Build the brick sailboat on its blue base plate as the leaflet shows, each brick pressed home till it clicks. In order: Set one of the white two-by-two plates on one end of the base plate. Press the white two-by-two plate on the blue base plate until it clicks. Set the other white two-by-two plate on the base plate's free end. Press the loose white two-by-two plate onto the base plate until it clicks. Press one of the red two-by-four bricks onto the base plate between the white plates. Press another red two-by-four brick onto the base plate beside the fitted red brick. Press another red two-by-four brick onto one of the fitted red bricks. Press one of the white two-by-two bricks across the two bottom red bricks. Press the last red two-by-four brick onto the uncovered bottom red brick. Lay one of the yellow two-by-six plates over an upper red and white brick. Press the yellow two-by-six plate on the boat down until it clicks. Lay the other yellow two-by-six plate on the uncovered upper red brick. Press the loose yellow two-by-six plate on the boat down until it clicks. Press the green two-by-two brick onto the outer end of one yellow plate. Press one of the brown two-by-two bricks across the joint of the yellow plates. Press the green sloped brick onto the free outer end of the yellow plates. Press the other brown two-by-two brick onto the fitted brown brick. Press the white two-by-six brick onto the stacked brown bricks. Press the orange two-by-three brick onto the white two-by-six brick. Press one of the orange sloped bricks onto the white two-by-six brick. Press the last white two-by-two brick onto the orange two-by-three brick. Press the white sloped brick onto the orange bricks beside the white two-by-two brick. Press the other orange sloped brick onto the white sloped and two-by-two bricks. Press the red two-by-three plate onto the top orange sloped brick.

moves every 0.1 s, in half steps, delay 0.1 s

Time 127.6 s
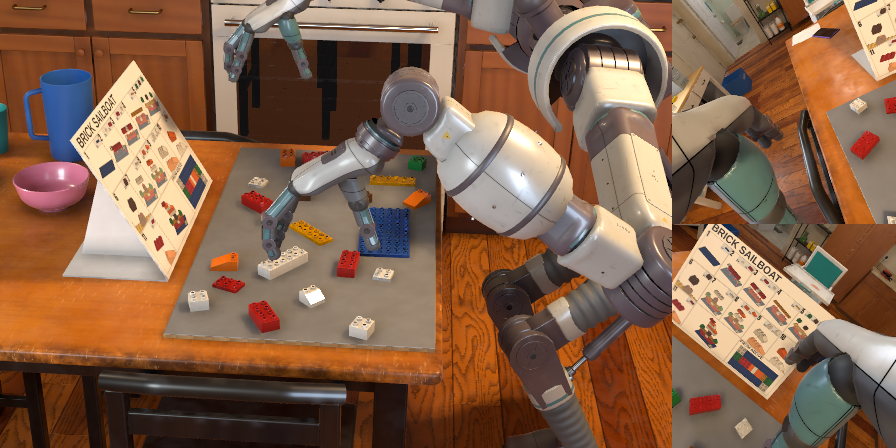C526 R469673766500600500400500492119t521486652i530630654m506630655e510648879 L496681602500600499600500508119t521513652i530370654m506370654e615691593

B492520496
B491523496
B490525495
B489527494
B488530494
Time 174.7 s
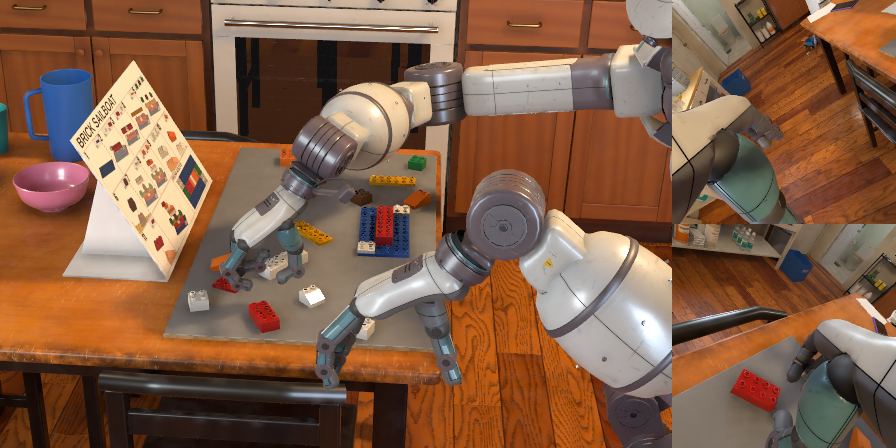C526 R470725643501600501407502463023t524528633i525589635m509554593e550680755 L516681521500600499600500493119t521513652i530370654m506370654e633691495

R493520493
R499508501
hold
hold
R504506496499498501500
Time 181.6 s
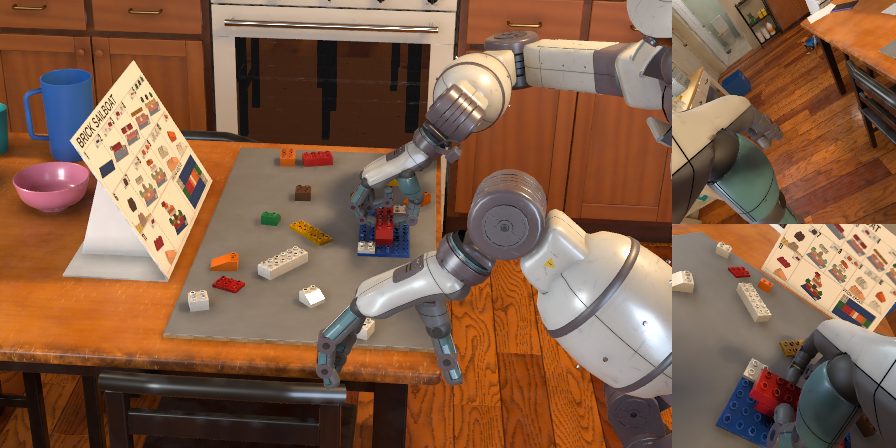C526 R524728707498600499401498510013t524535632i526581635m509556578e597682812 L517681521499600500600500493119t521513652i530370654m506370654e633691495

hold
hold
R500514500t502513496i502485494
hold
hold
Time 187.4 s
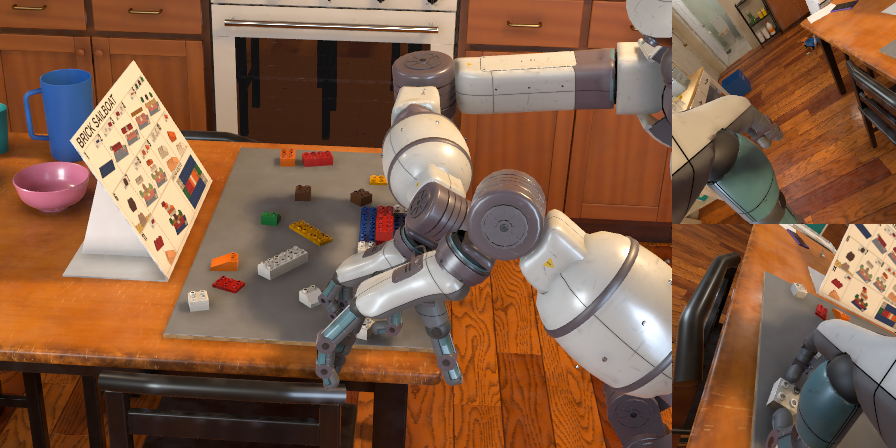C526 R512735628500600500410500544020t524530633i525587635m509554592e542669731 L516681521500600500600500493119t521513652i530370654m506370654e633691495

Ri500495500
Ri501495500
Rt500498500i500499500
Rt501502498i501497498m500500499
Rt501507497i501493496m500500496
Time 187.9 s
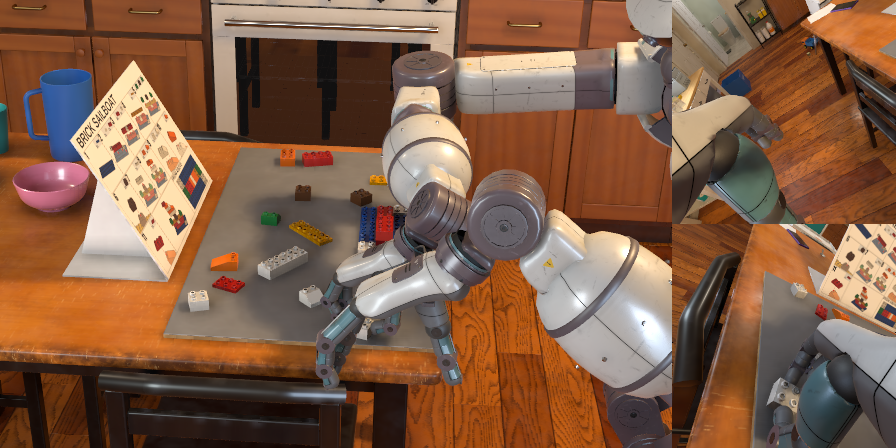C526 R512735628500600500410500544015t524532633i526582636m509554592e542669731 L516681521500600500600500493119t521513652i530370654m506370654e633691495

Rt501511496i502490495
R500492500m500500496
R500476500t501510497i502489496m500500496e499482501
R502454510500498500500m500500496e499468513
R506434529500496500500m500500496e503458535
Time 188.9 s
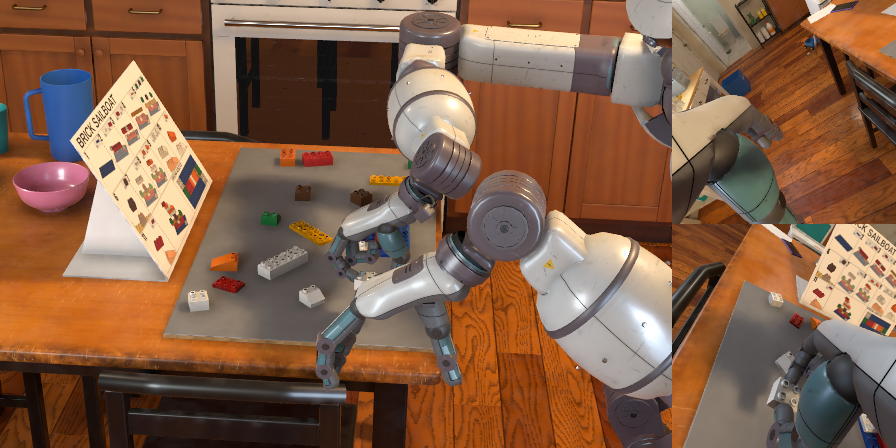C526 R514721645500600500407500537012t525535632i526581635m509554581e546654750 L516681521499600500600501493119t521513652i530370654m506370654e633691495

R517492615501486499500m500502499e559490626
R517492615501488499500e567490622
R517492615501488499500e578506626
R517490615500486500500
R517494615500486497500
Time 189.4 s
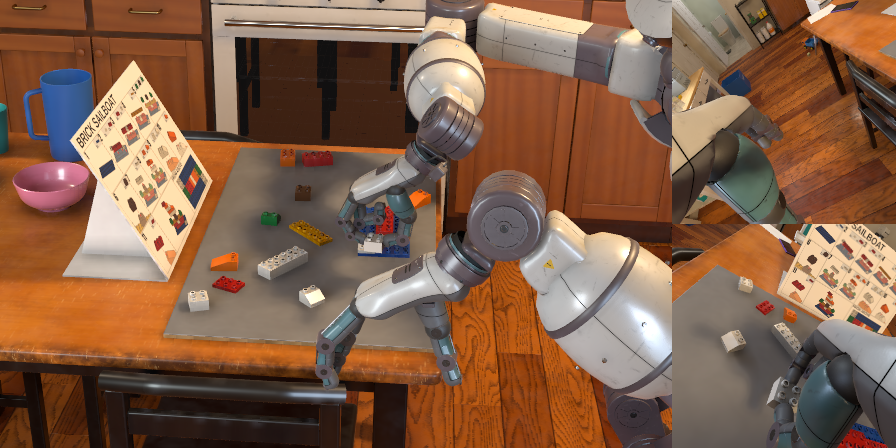C526 R518719675500600500403500526013t525535632i526581635m509556579e562652782 L516681521499600500600501493119t521513652i530370654m506370654e633691495

R516490614500486500500e605498611
R517490612500486500500e612494603
R519492614500488500500e617496594
R517494612500488497500e621502587
R513504593500490497500e600506563
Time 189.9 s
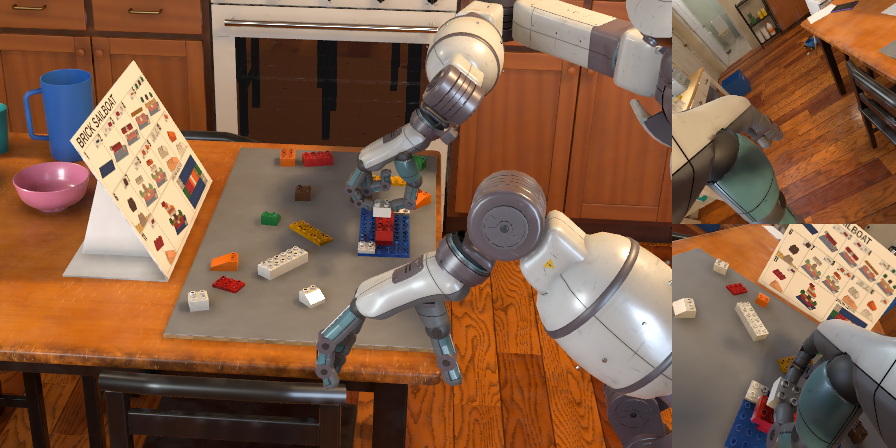C526 R523717704500600500401500513013t525535632i526581635m509556579e589653810 L516681521499600500600501493119t521513652i530370654m506370654e633692495

R509522556500494500500e563508538
R504530522e526512516
R499524504
R497510500
hold
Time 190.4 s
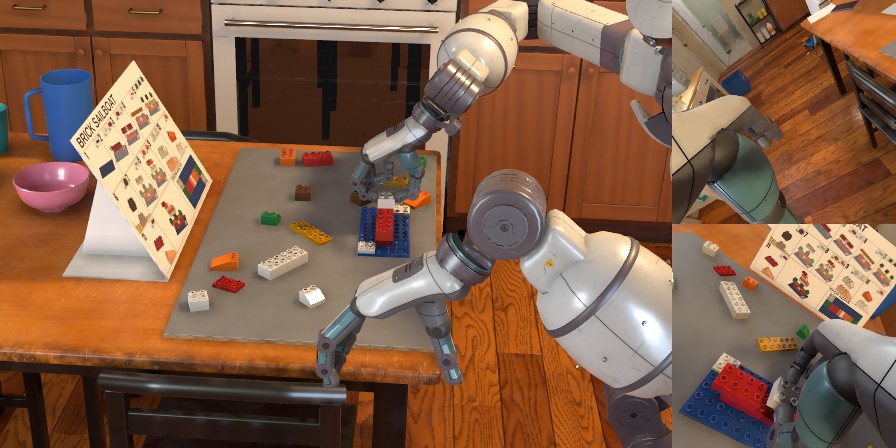C526 R525721718500600500400500508013t525535632i526581635m509556579e604655819 L516681521499600500600501493119t521513652i530370654m506370654e633691495

hold
hold
hold
R500504500501498501500
R500508500
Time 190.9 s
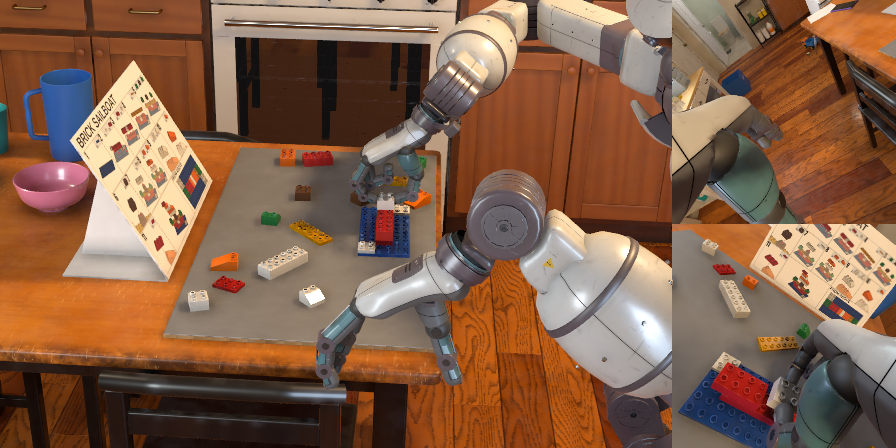C526 R525721718500600500400500508013t525535632i526581635m509556579e604655819 L516681521500600500600500493119t521513652i530370654m506370654e633691495

R500518500
R500526500
R500528497
R500520497
R500512497
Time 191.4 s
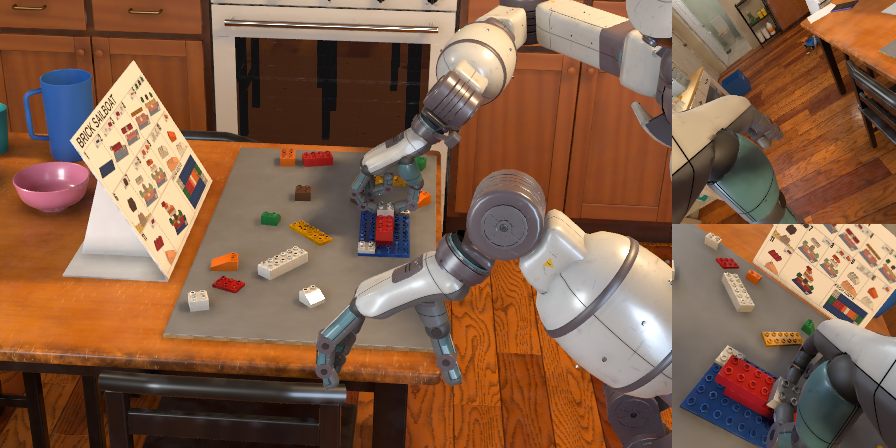C526 R525727718500600500400500508013t525535632i526581635m509556579e603658819 L516681522500600500600500493119t521513652i530370654m506370654e633691495

R501508499
R501506499
R500504500
hold
hold
hold
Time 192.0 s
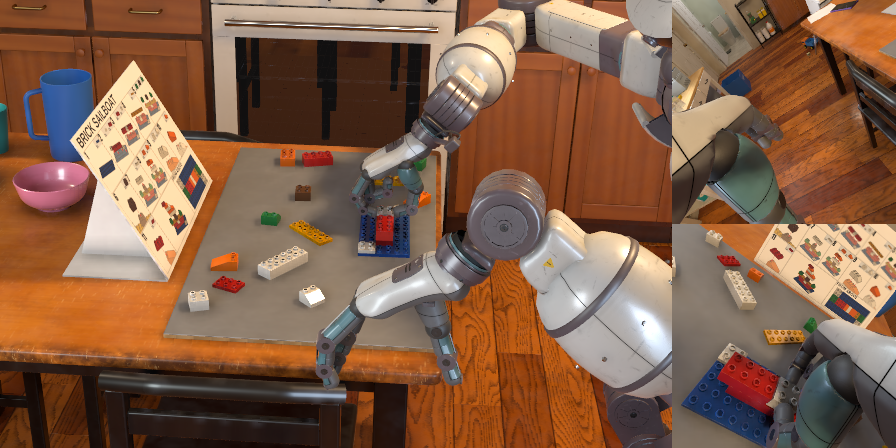C526 R525728717500600500400500508013t525535632i526581635m509556579e603659819 L516681521500600500600500493119t521513652i530370654m506370654e633691495

R500506500t500511496i502486494
R500510500t500512496i502485494
R500512500t501513496
R500516500
R500518500500500500500
R500516500
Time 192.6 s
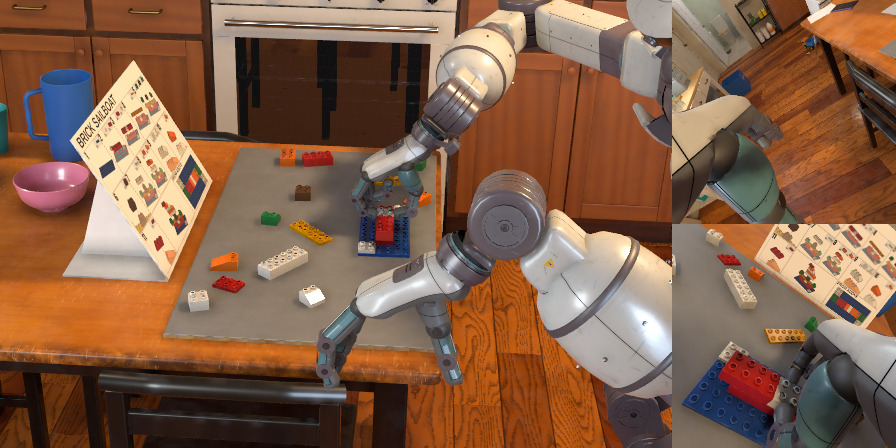C526 R525729717499600500400499508013t525535632i526581635m509556579e603660819 L517681521499600500600501493119t521513652i530370654m506370654e633691495

hold
R500516500
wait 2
R500512500t500507498i501492497
R500508500t500500501i500499500
R500504500t500499500i500501500e497496497
R500502500e497494497
R500500500t500498500i500501500e499496499
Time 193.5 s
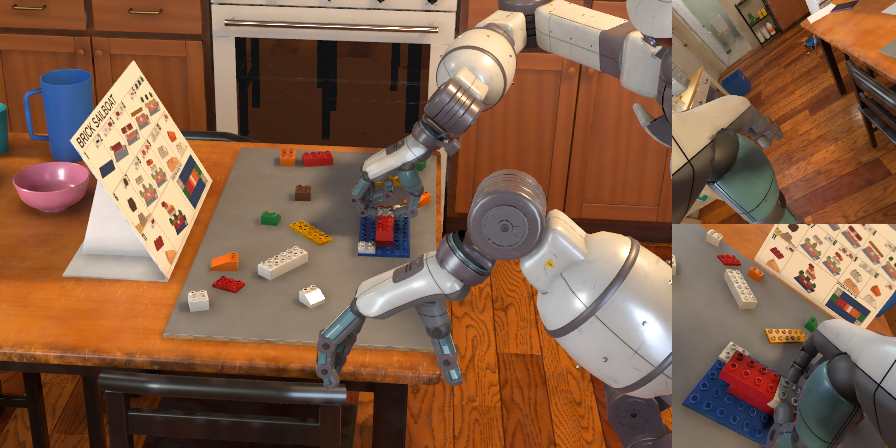C526 R525729717499600500400499508014t525534633i526582635m509556579e603659819 L517681521500600500600500493119t521513652i530370654m506370654e633691495

R500496500t500498500i500501500e500496500
R500484500t500494502i499505500m500500501
R497474506500502500500t500494501i499507500m500499506
R488468532500514500500t500496500i499505500m500498509
R478472563500530500500t500499499i500502500m500498509
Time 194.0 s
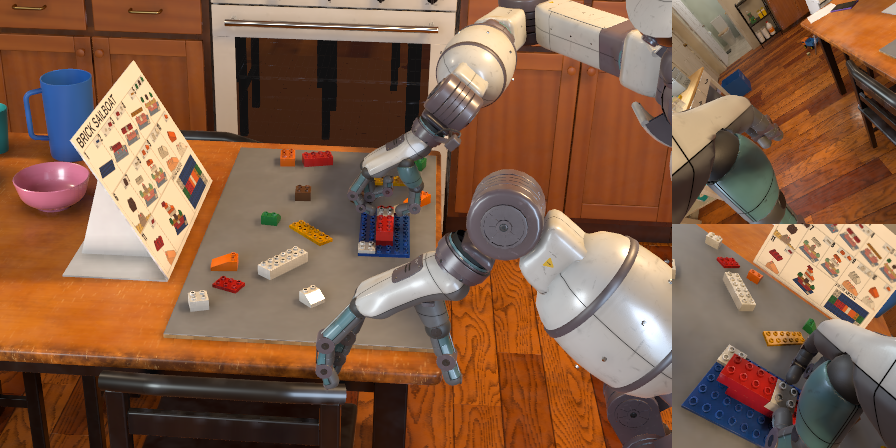C526 R525726718499600500400499508022t525528634i525587635m509556581e603658819 L516681521500600500600500493119t521513652i530370654m506370654e633691495

R468482590500542500500m500500507e525492511
R461492600500546500500m500500505e523490513
R460498604500548500500e520492510
R462498603501548499500m500500502
R460496604503548500500
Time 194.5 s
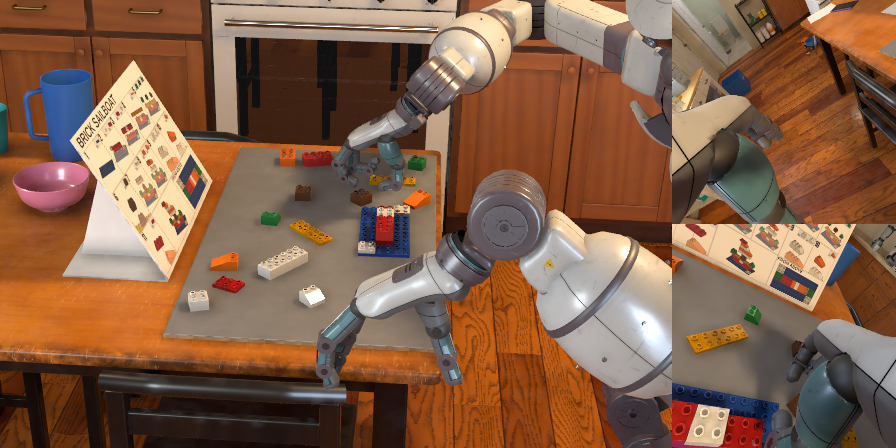C526 R517722739500600499409500541024t524527633i525589635m509554592e609656822 L516681522500600500600500493119t521513652i530370654m506370654e633691495

R462500605503548500500
R462500605501550501500e499498499
R462498605501550501500e496494499
R460496604503548500500e488496495
R460498604501548499500e488500495
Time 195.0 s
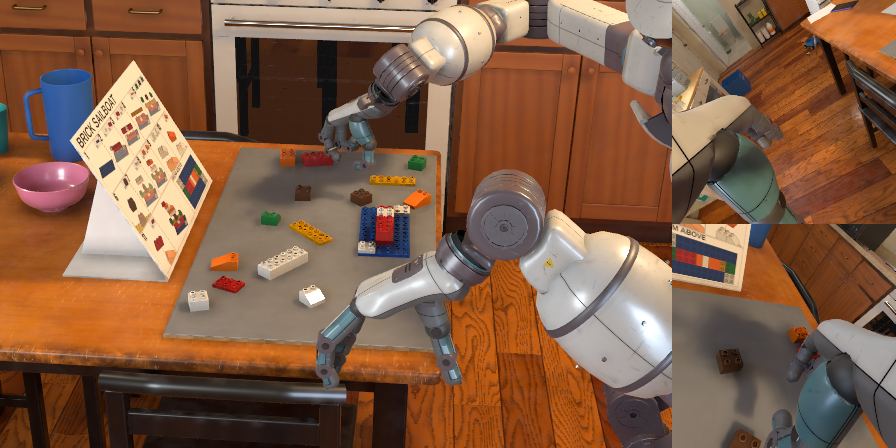C526 R507722766500600499435500576024t524527633i525589635m509554593e611656823 L516681522499600500600500493119t521513652i530370654m506370654e633691495

R460498604501548501500e480500490
R463502604501548501500e480502490
R467520594503544500500e474508487
R470534578503538500500e472510486
R480544549503524500500
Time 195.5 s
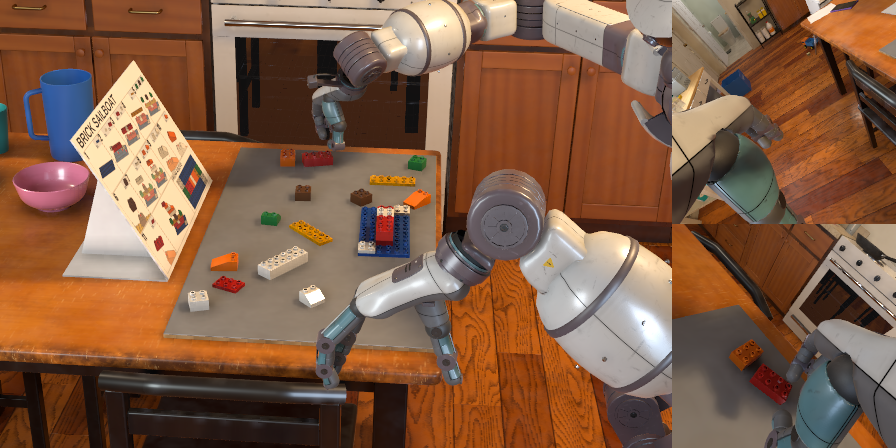C526 R498722792500600499471501596024t524527633i525589635m509554593e607656821 L516681521499600500600501493119t521513652i530370654m506370654e633691495

R488536522
R497522503
R501508499501500501500
hold
hold
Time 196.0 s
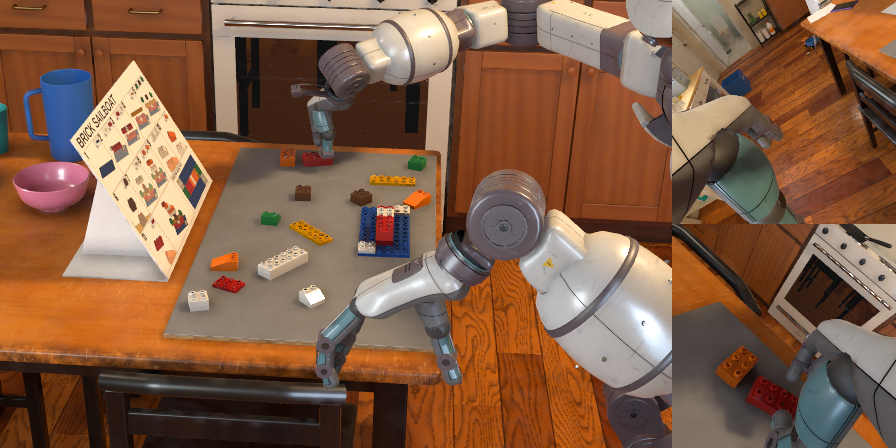C526 R495729798500600500482500598024t524527633i525589635m509554593e604659819 L516681522500600500600500493119t521513652i530370654m506370654e633691495

R492502500
R483506501
R482516500500502500500
R484526499
R490526499
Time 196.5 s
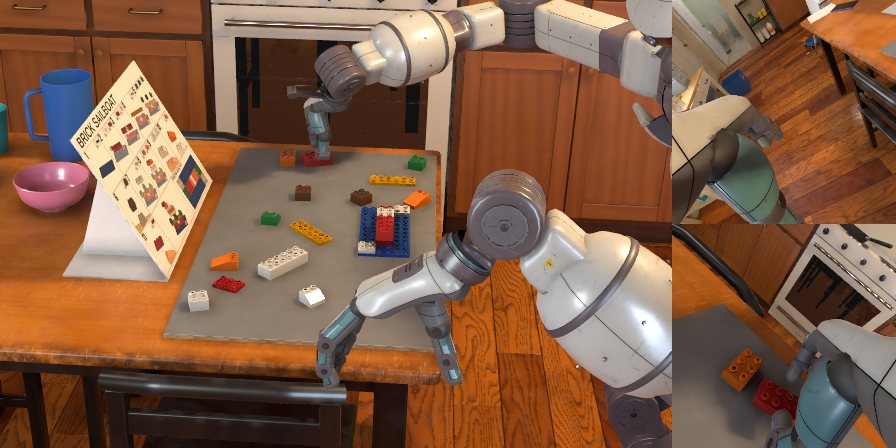C526 R493731798500600500482500598024t524527633i525589635m509554593e602659818 L516681521500600500600500493119t521513652i530370654m506370654e633691495

R497520500
hold
R500502500
hold
hold
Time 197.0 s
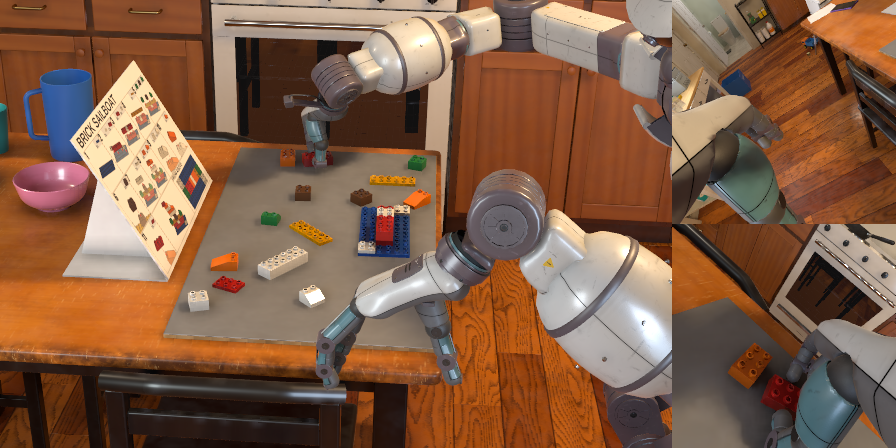C526 R491735798500600500483500598024t524527633i525589635m509554593e600661817 L516681521500600500600500493119t521513652i530370654m506370654e633691495

Rt500501500i500498500
Rt500505500i501495500
hold
Ri501495500
Ri500495500
Rt500501500i500495500
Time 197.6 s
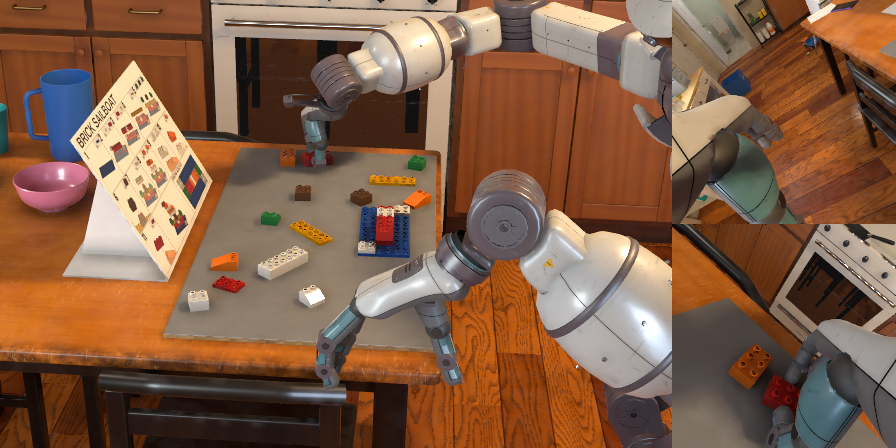C526 R491735798500600500483500598016t525532633i526584635m509554593e600661817 L516681521500600500600500493119t521513652i530370654m506370654e633691495

Rt500502500i499500500
Ri500497498m500500499
Rt500506498i501493497m500500496
Rt501509496i502489495
R500498500i502490496m500500496
R500486500t501511497i502488496m500500496
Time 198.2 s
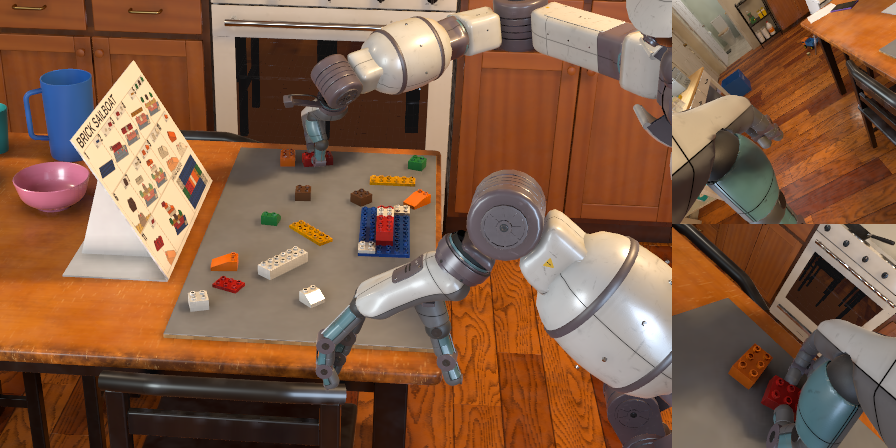C526 R491735798500600500483500598013t524534633i526581634m509554589e600661817 L516681521500600500600500493119t521513652i530370654m506370654e633691495

R503470497500498500500m500500496e503484503
R513454474500486500500m500500496e512478508
R526448448500472500500m500500496e525478514
R538458421500458500500e535486518
R546474407499450499500t500511496m500500496e539490519
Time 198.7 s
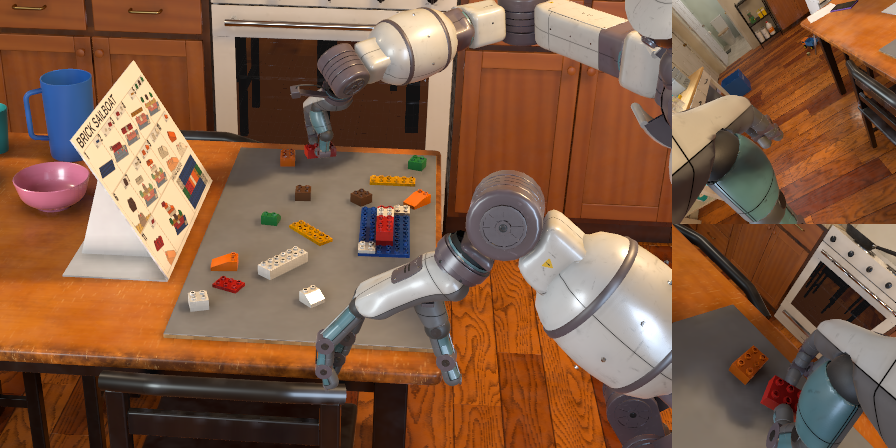C526 R494727793500600500473500596013t525534633i526580635m509554584e603658819 L516681522500600500600500493119t521513652i530370654m506370654e633691495

R548486398499446499500e538494518
R550488397499446499500e530496514
R550488397499446499500m500501498e530498514
R548486398499444499500e525494511
R548484398497444500500
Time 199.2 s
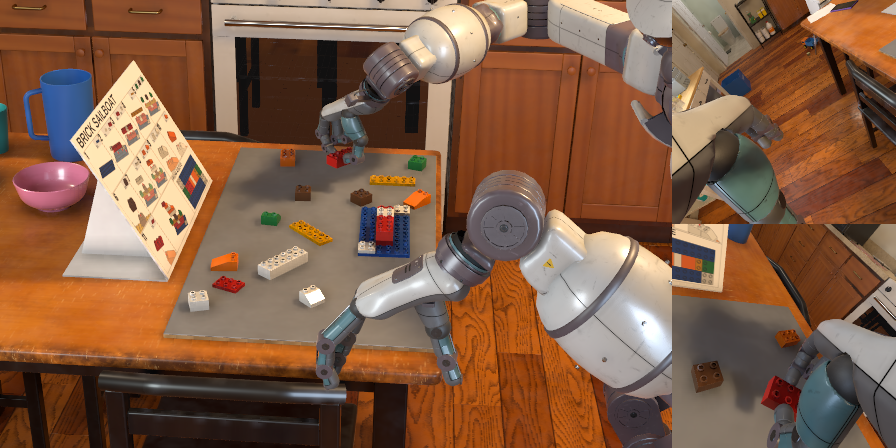C526 R506722768500600501433499574013t524534633i526580636m509555580e612656823 L516681521500600500600500493119t521513652i530370654m506370654e633691495

R551488398496446499500
R550484397496446499500
R550488397499444499500e506494503
R548488398499446499500e499492499
R543492404499450499500e494494500
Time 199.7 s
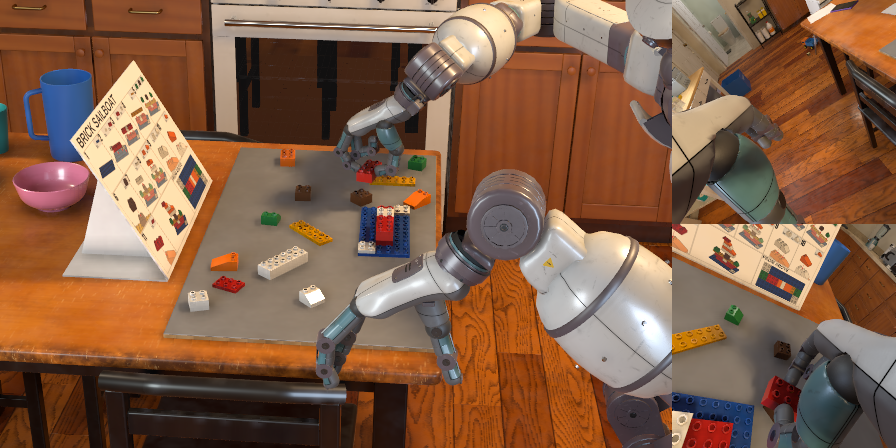C526 R519718742500600501406500534013t524534633i526580636m509555578e615655825 L516681522500600500600500493119t521513652i530370654m506370654e633691495

R529512435497464497500
R515528468497482497500
R504524490
R501516499497498500500
hold
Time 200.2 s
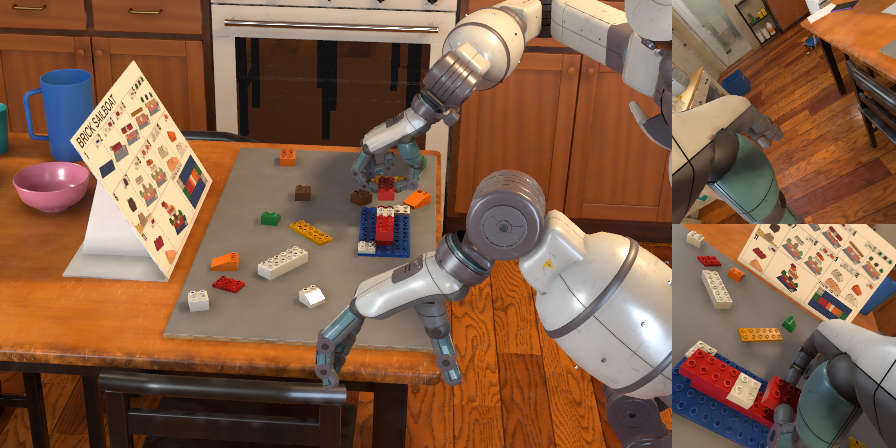C526 R526721728501600500400501508013t524534633i526580636m509555578e613656824 L516681522500600500600500493119t521513652i530370654m506370654e632691495

hold
hold
hold
R499504499501502501500
R498508496500504503500
R500518494
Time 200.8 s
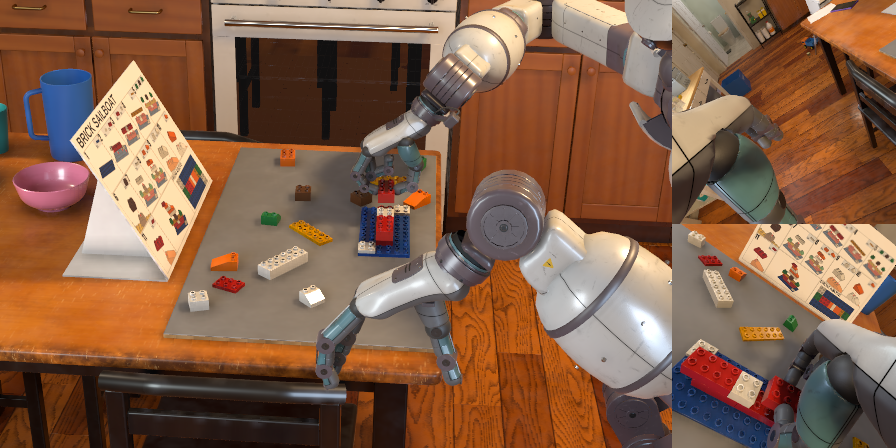C526 R526722728500600500400500508013t524534633i526580636m509555578e614656824 L516681522500600500600500493119t521513652i530370654m506370654e632691495

R500524497
R499524499
R499518499
R500512497
R501508499
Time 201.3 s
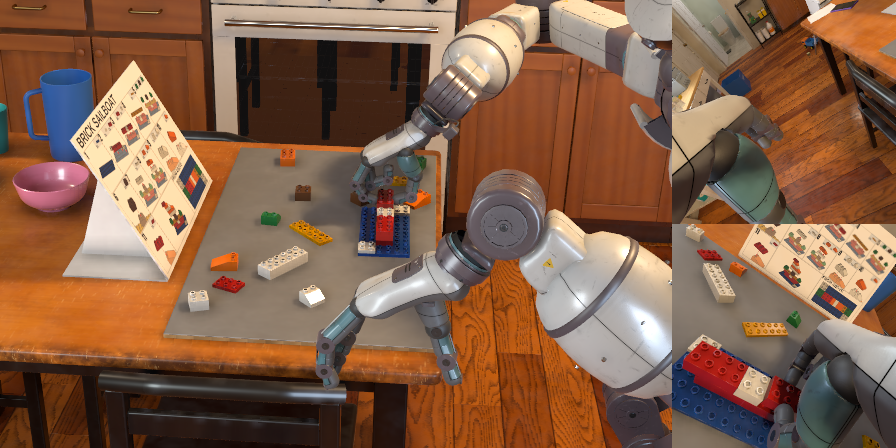C526 R525726727499600499400499510013t524534633i526580636m509555578e612659824 L516681522500600500600500493119t521513652i530370654m506370654e632691495

R501506499
R500504500
R500504500
hold
hold
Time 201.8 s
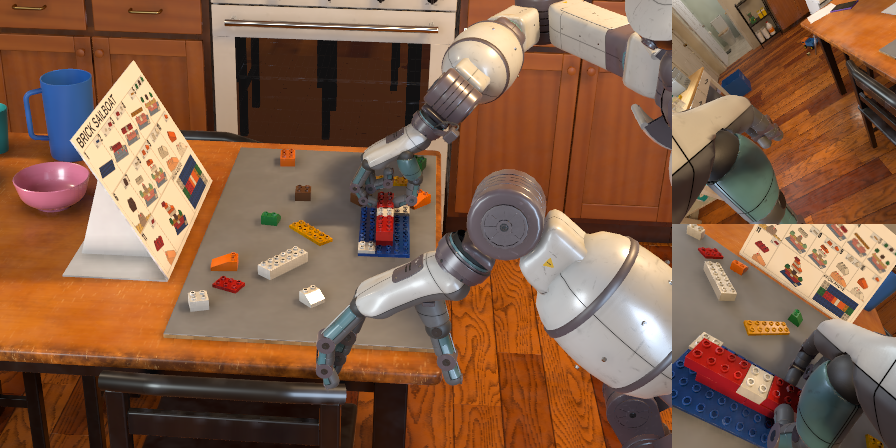C526 R525728727499600499400499510013t524534633i526581636m509555578e612659824 L517681521500600500600500493119t521513652i530370654m506370654e632691495

R500508500t502513495i503486493
R500512500i503485493
R500518500
R500522500
R500524500
R500522500
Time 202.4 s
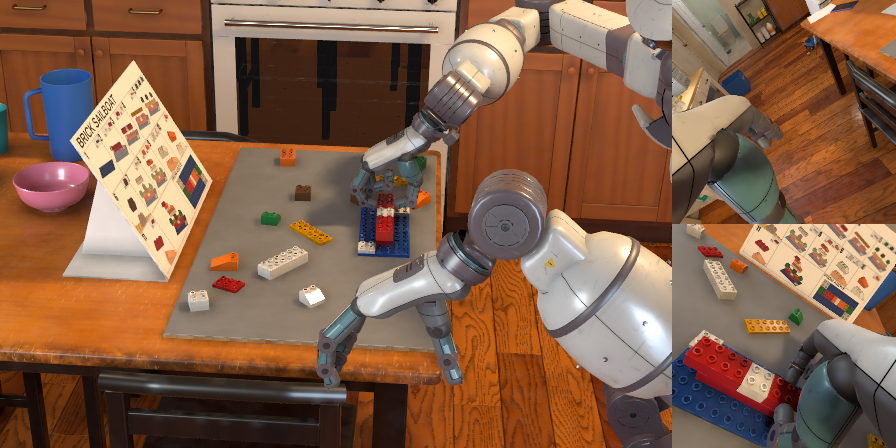C526 R525729727499600499400499510013t524534632i527581635m509555578e612660824 L517681521499600500600501493119t521513652i530370654m506370654e632691495

hold
hold
R500516500t501510497i502488496
R500510500t500503499i500496499
R500508500t500499500i499500500
R500504500i500501500
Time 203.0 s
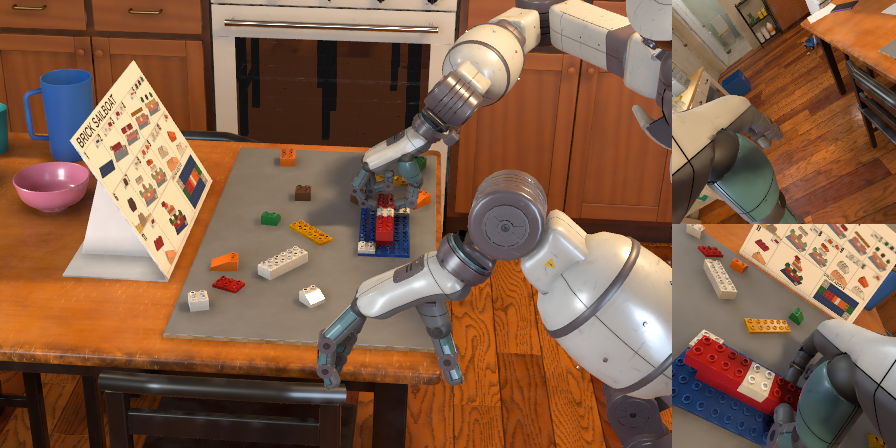C526 R525729727499600499400499510013t524534632i527581635m509555578e612660824 L517681521499600500600501493119t521513652i530370654m506370654e632691495

R500502500t500498500
R499498499i500501500
R499486499t500496501i500503500e499486501
R496470499500496500500t500493502i499507500m500499504
R476454494500486500500t500493501i499506500m500500507
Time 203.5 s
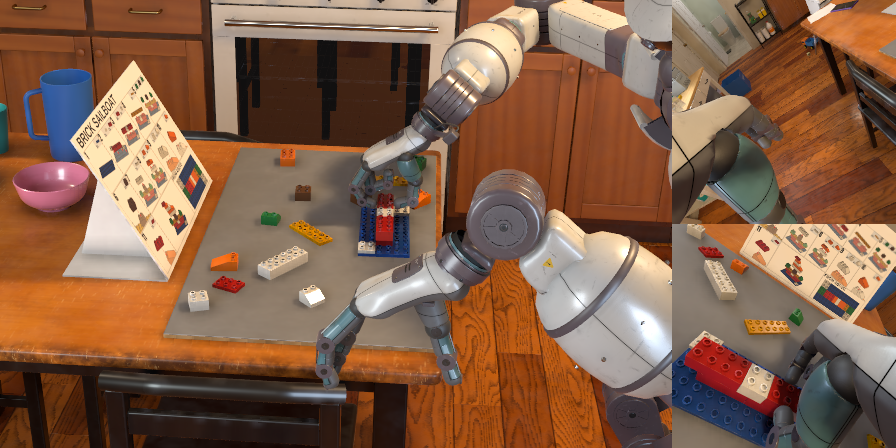C526 R525728727499600499400499509018t524531633i526584635m509555578e612659824 L516681522500600500600500493119t521513652i530370654m506370654e632691495

R450448487500472500500t500498500m500500507
R421466477501456499500i499501500m500500508
R399490471501444499500m500500507e449486476
R389504471500438500500m500499506e439490469
R389508471499438501500e434492462
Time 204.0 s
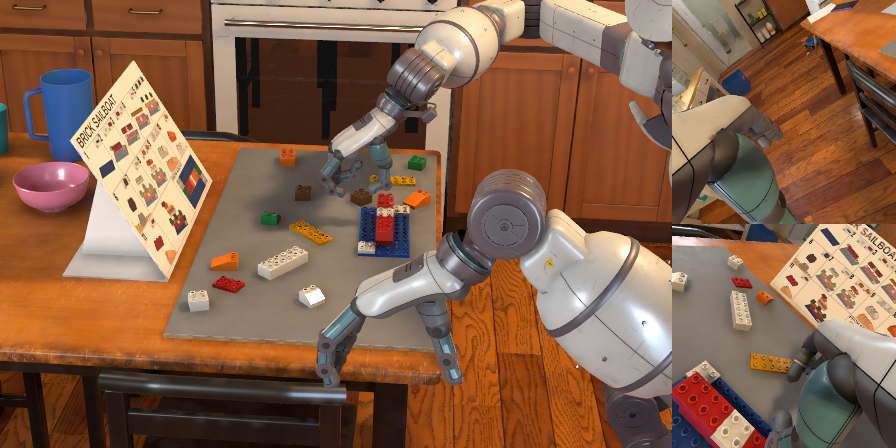C526 R508720722501600500403501475024t524527633i525589635m509555590e605655820 L516681521500600499600500493119t521513652i530370654m506370654e632691495

R401524473499444501500m500500502
R415538478500454503500
R450550487499470501500
R476540494499486501500
R494524500
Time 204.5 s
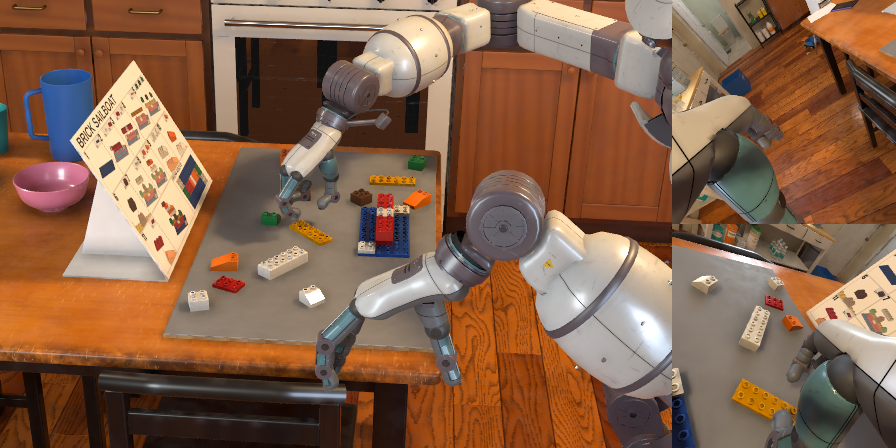C526 R488727716501600500421501439024t524527633i525589635m509555593e590657811 L516681521500600500600500493119t521513652i530370654m506370654e633691495

hold
hold
hold
hold
hold
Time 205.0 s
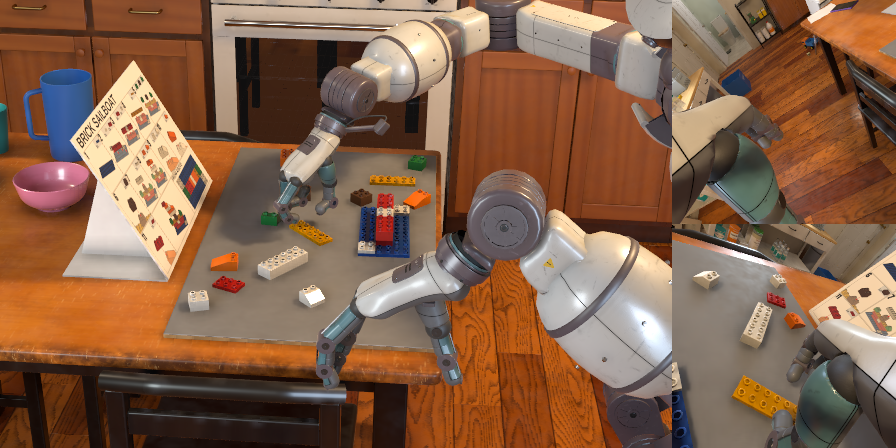C526 R488729716500600500421500439024t524527633i525589635m509555593e589658810 L516681521500600500600500493119t521513652i530370654m506370654e633691495

R503508497
R505516494
R507530493
R507538493e496510499
R504534496e496506499
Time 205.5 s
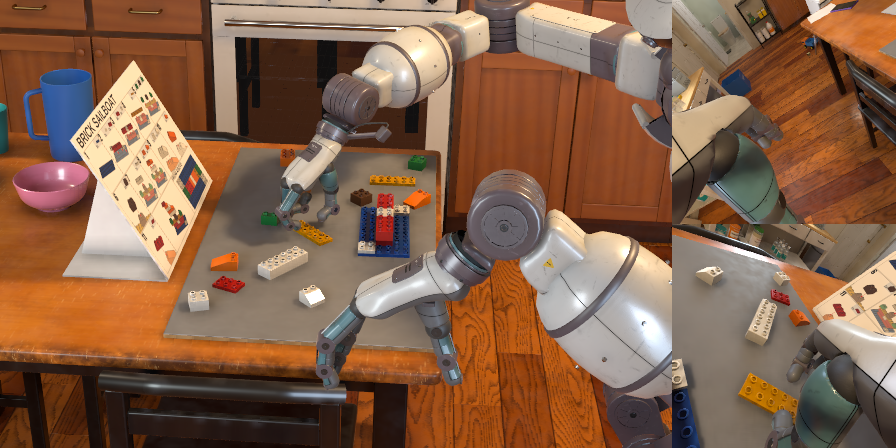C526 R489733715500600500421500439024t524527633i525589635m509555593e589660810 L516681521500600500600500493119t521513652i530370654m506370654e633691495

R501522499
R499506499
hold
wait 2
Rt500503500i500497500
Rt500505500i500496500
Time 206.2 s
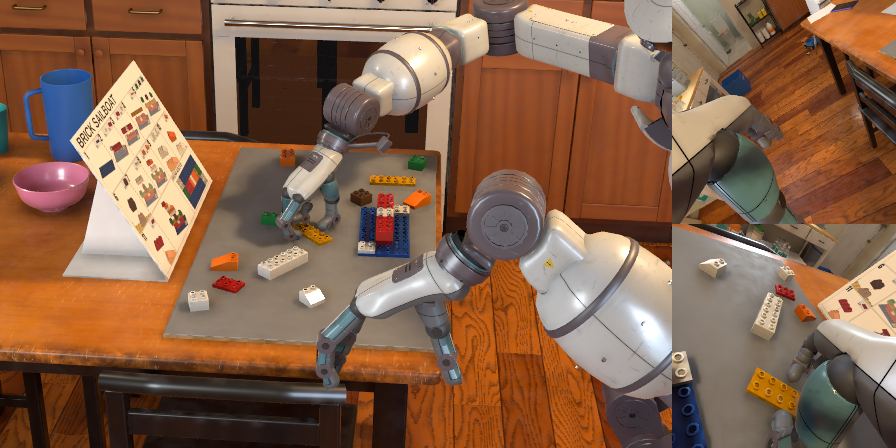C526 R489737714500600500421500439024t524527633i525589635m509555593e588661810 L516681521500600500600500493119t521513652i530370654m506370654e632692495

hold
Ri501496501
Rt500502500i500496501
R501504501
Rt500502500i501495500
Rt500502500i501495500
